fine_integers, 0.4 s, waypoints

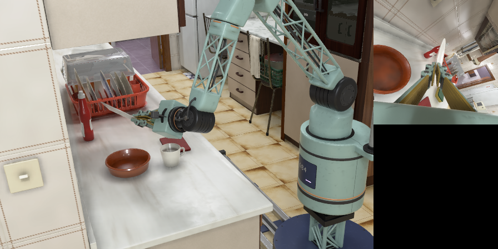R 814 -152 176, 39 -89 -25, -49 -43 76, 3. Camera 1141 1347 814, -30 -86 -41, -93 35 -6
81355,-15191,17614,18724,-2391,7543,257

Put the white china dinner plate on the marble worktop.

79303,-174,15083,19039,687,5970,0
